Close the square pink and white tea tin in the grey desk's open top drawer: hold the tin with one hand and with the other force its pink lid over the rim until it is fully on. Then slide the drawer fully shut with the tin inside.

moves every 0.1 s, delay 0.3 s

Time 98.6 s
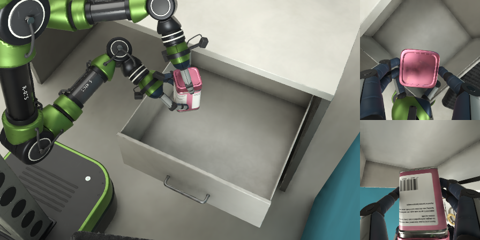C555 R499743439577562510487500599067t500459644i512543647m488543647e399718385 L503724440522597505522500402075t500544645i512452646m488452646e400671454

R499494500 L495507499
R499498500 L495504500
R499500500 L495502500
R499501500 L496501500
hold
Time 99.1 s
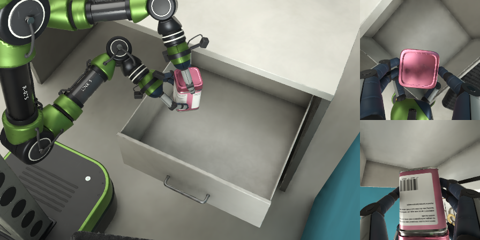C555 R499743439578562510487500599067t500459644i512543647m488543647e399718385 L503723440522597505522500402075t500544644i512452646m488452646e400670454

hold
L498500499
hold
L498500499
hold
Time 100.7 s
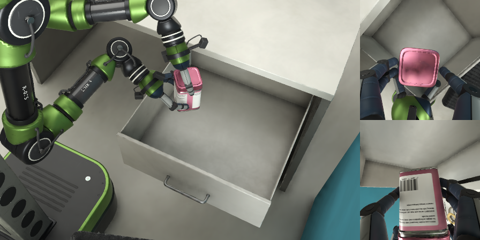C555 R499743439578562510487500599067t500459644i512543647m488544647e399718385 L502724439521598505522500402092t500553644i512445646m488444646e400671454

R501501498500501499500 L498493500
R503505495 L498486500m500501501
R509513489500502499500 L496476502500500499500
R515522483500503499500 L492470504500500497500
R523532476500505499500 L481472511501499494500
R529540470501507498500 L471479518502499491500
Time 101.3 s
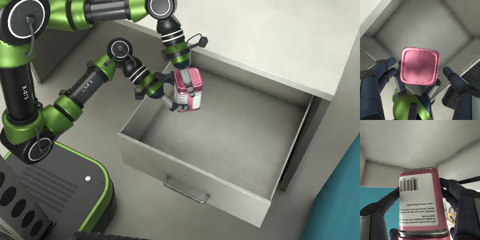C555 R500744439578562509488500599067t500459644i512543647m488544647e399718385 L502722440522598505522500402095t500556646i512444646m488445646e400671454

R534546465500508498500 L462488523503499489500
R536549463500508498500 L457495526504499488500
R538548462500509499500 L455501526504499487500
R540546461500509499500 L454505526504499486500
R542544460500510500500 L454508525504499486500
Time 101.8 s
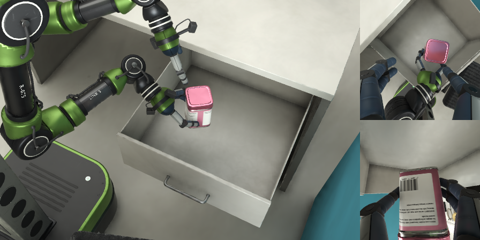C555 R511759428580560504495500600067t500459644i512543647m488544647e398719391 L494713445531595507522500403094t500556646i512444646m488445647e388688457

R545541460500510500500 L455509525504499485500
R547538460500510501500 L457510523503499486500
R549535460500510501500 L460510522503498487500
R550533460500510501500 L466508517503498489500
R549531461500510501500 L474506513502499491500
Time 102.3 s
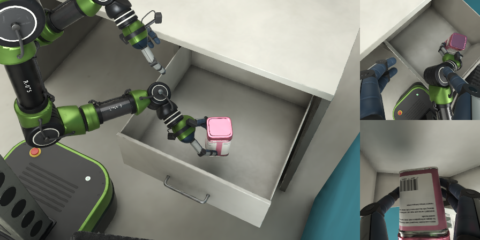C555 R527777413580560494507500600067t500459644i512543647m488544647e409721401 L478715455549587512524500403094t500556646i512444646m488445647e367706459

R544528465500509501500 L483504508
R536524471500508501500 L491502504501500497500
R525518479500506501500
R516512485
R508506492
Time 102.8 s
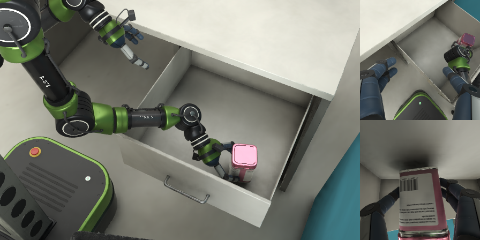C555 R546790398578561484520500598067t500459644i512543647m488544647e432719407 L467718461559579515525500403094t500556646i512444646m488445647e353713460

R504502496500501500500
R501500498500501500500
R500500499
hold
hold
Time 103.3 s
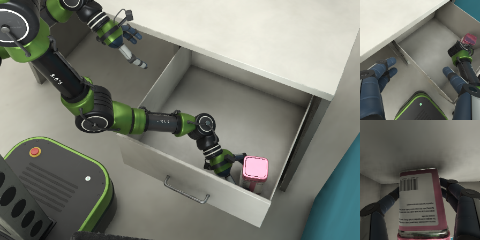C555 R552794394577561481524500597067t500459644i512543647m488544647e439718408 L467718462560579515525500403094t500556646i512444646m488445647e353714460

R499499500500500500500
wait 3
Rt500530493i500475496m500475496
Rt500513498i500490499m500489499
Rt500499500i500501500m500501500
Rt500498500i500502500m500502500
Rt500497500i500503500m500503500
Rt500497500i500503500m500503500
Rt500488500i500509500m500510500
Rt500488501i500509500m500509500
Rt500491501m500506500
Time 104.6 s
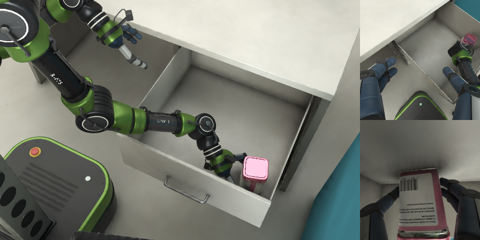C555 R552794394577561481524500597074t500456644i512546647m488547647e439718408 L467718462560579515525500403094t500556646i512444646m488445647e353714460

hold
hold
R491495502
R481490505501501501500
R470478508
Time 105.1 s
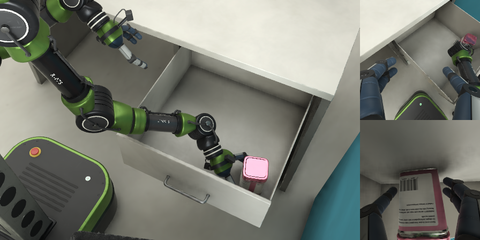C555 R552794394577561481524500597094t500444645i512555647m488555647e439718408 L467718462560579515525500403094t500556646i512444646m488445647e353714460

R464464509502500502500
R469449509502498503500
R477439507502496503500
R487432504502494503500
R493430502501493503500
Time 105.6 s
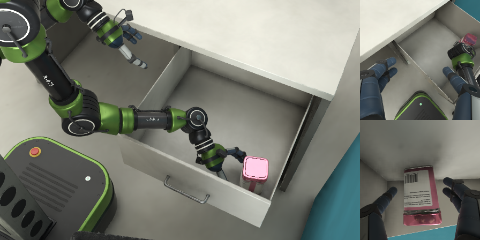C555 R542785396575563482525499597094t500444645i512555647m488555647e425720406 L467718462560579515525500403094t500556646i512444646m488445647e353714460

R494430494501492504500
R491433485501492504500
R486441471501491504500
R480452457500491503500
R476467446500491503500
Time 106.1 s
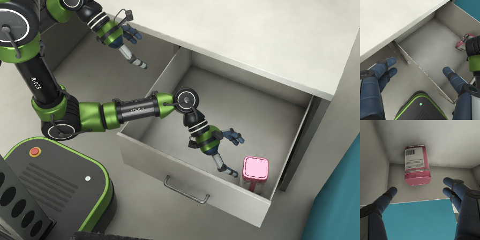C555 R538759396573568490516498599094t500444645i512555647m488555647e415721404 L467718462560579515525500403094t500556646i512444646m488445647e353714460

R474480439500492502500
R473491436500492502500
R472499435500493502500
R472507435499493502500
R473514437499494502500
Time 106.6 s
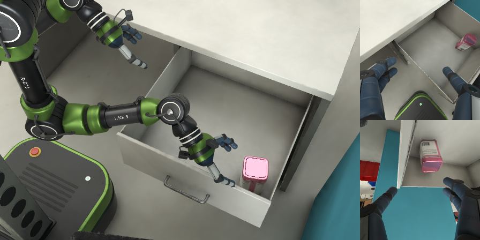C555 R530747377570571499504497600094t500444645i512555647m488555647e407721404 L467718462560579515525500403094t500556646i512444646m488445647e353714460

R476527447498494501500
R481541459498494501500
R487548475497495501500
R492545487
R495532496498498500500
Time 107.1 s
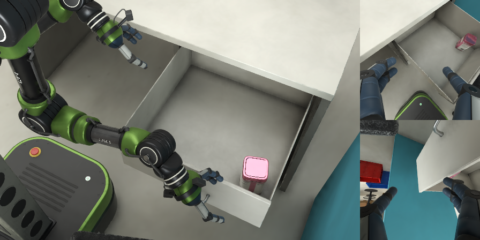C555 R521754355568573506494498600094t500444645i512555647m488555647e405720409 L467718462560579515525500403094t500556646i512444646m488445647e353714460

R497518499
hold
hold
hold
R499500500
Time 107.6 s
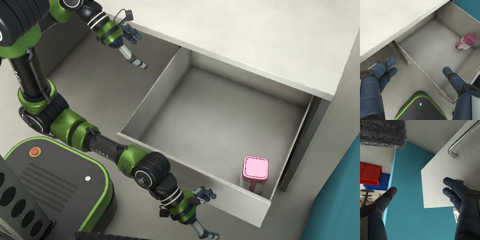C555 R519767352568573506491500600094t500444645i512555647m488555647e405720409 L467718462560579515525500403094t500556646i512444646m488445647e353714460

L498499500
R500500502 L495499502500499500500
R502499506 L490499505500498499500
R505499512 L482500509500497498500
R508499517 L475500513501495497500
R512499524 L469500516501494496500
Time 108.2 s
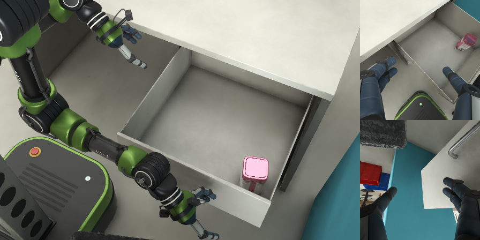C555 R519767352568573506491500600094t500444645i512555647m488555647e405720409 L466718462560579516526500403094t500556646i512444646m488445647e352714460

R515499531 L465500518502493496500
R520499540 L464500519502493496500
R525499548 L465499519502493496500
R528499554m500505499 L470499516
R529499557m500506499 L477499513501496498500
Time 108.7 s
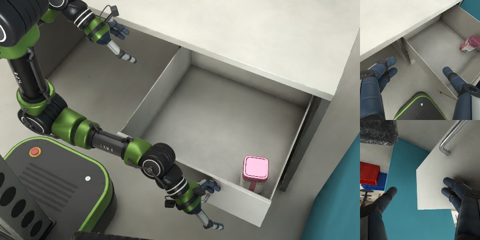C555 R524767362567574506491500600092t500444645i512555647m488551647e404720408 L455718469562576522533500406094t500556646i512444646m488445647e340718459

R530499558 L485500508501497498500
R530499559m500507499 L491500504
R530499559m500508499
R529499559
R529498559m500508499
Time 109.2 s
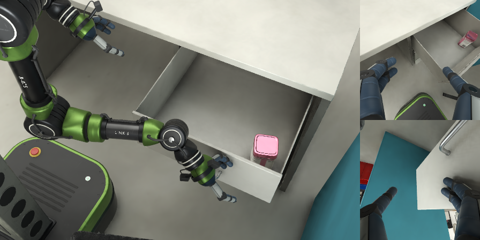C555 R535767383568573506491501600093t500444645i512555647m488552647e410721404 L447718473563573526538500408094t500556646i512444646m488445647e332720458

R529498558
R529498558m500508499 L499499500
R529498558
R528498558
R528499559m500508499
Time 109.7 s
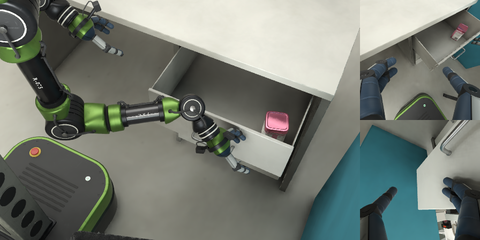C555 R547767406568573506491501600094t500444645i512555647m488554646e423721405 L446718474563573526539500408094t500556646i512444646m488445647e331720458

R528499558
R528498557
R525498551
R522498545
R516498534
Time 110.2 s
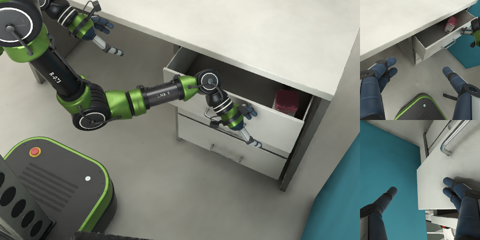C555 R559767428568573506491500600095t500444645i512555647m488556647e438717412 L446718474563573526539500408094t500556646i512444646m488445647e331720458

R511498524m500505500
R506498514m500504500
Rm500503500
Rm500502499
Rm500502499
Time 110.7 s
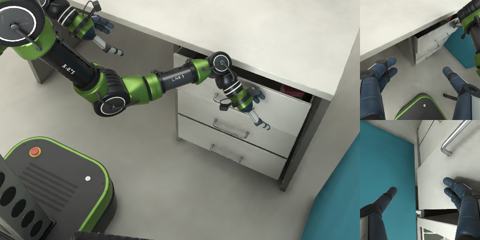C555 R565767441568573506491500600096t500444645i512555647m488558647e448713419 L446718474563573526538500408094t500556646i512444646m488445647e331720458

Rm500502499
Rm500502500
Rm500501500
R500499501
R501499502
R501499504
R502499504m500501499
R502499505
R502499505
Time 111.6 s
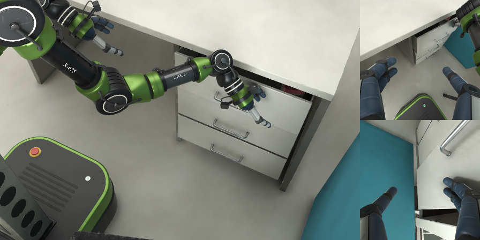C555 R566767442568573506491500600095t500444645i512555647m488556647e449713420 L446718474563573526538500408094t500556646i512444646m488445647e331720458

R502498505
R502498505m500503500
R502498505
R502499505m500504500
R502499506
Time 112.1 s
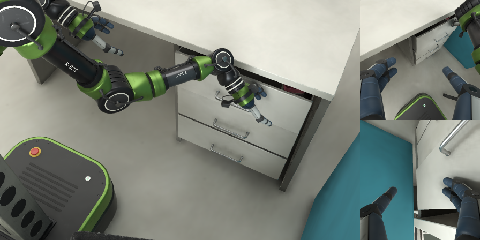C555 R567767444568573506491500600094t500444645i512555647m488554646e450712421 L446718474563573526538500408094t500556646i512444646m488445647e331720458

R502499506m500504500
R502499505
R502499505
R502499505m500504500
R502499505m500504500
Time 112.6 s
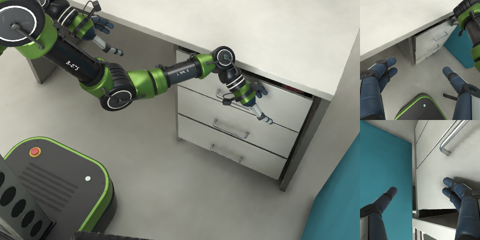C555 R568767446568573506491500600094t500444645i512555647m488554647e452711422 L446718474563573526538500408094t500556646i512444646m488445647e331720458

R502498506
R503498506m500507499
R499499499m500509499
R500499498m500511499
Rm500513499
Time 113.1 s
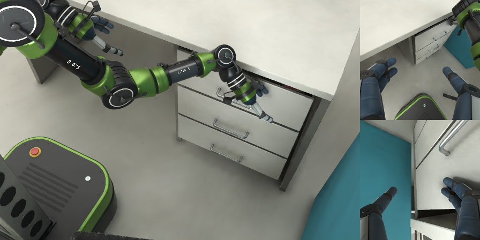C555 R568767448567574507490500600092t500444645i512555647m488550647e453711423 L446718474563573526538500408094t500556646i512444646m488445647e331720458

Rm500512498
Rm500512498
Rm500513498
R499498500m500513498
R496498494m500513498
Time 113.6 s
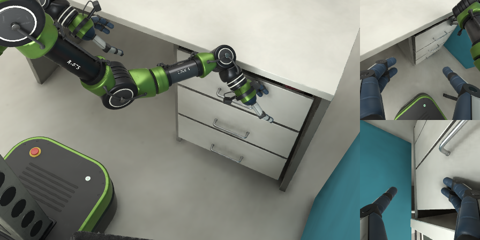C555 R568767447568573506491500600093t500444645i512555647m488552647e453711423 L446718474563573526539500408094t500556646i512444646m488445647e331720458

R492498486m500513498
R486495475m500512497
R482491466
R479488461m500495501
R480485462m500491502
R482485468m500491502
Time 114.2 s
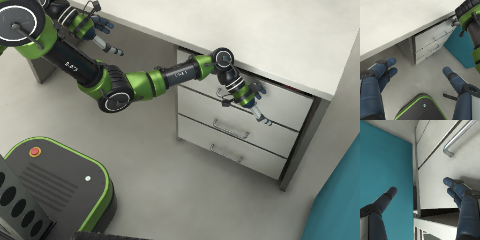C555 R565766441568573506490500600099t500444645i512555647m488565645e448714419 L446718474563573526539500408094t500556646i512444646m488445647e331720458

R486486475m500494501
R491490483
R495494491
hold
hold
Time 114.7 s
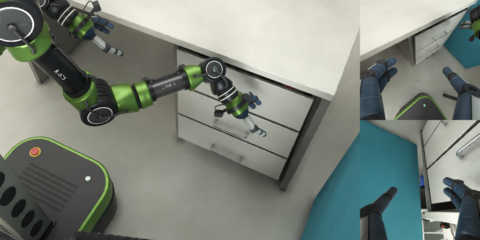C555 R559761429568573506491500600095t500444645i512555647m488556647e439717413 L446718474563573526538500408094t500556646i512444646m488445647e331720458

hold
hold
hold
R499498500
hold
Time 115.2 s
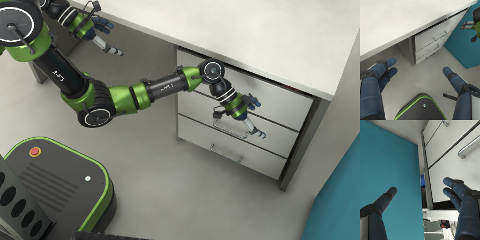C555 R559761428568573506491500600094t500444645i512555647m488555647e438718412 L446718474563573526538500408094t500556646i512444646m488445647e331720458

hold
hold
hold
hold
hold
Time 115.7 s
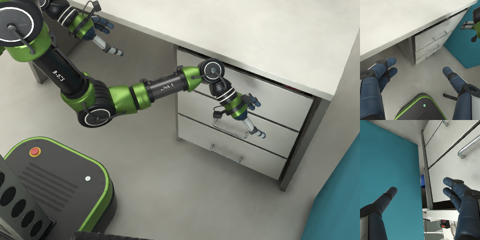C555 R559761429568573506491500600094t500444645i512555647m488555647e438718412 L446718474563573526538500408094t500556646i512444646m488445647e331720458

done
